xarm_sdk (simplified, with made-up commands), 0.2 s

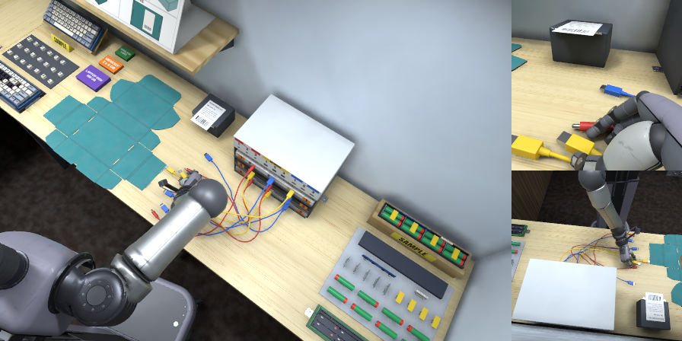R 515 -54 12, 30 63 -71, 90 -43 0, 11, tips 13 23 104, 13 55 106, 5 37 62, -8 34 56. Base. Camera 81 -424 1130, 44 12 -89, 36 -93 5
arm.set_servo_cartesian([515.2, -54.0, 12.0, -179.7, -44.5, 64.0])
arm.set_gripper_position(114)
arm.move_thumb(13.0, 22.8, 104.1)
arm.move_index(12.9, 55.2, 105.5)
arm.move_middle(5.4, 37.1, 62.3)
arm.move_ring(-8.2, 34.0, 55.7)
base.move(0.0, 0.0, 0.0)

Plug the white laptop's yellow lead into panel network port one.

arm.set_servo_cartesian([516.2, -53.8, 10.1, -179.8, -44.4, 64.1])
arm.set_gripper_position(44)
arm.move_thumb(12.0, 26.8, 104.1)
arm.move_index(12.9, 50.2, 105.5)
arm.move_ring(-8.2, 34.0, 55.3)
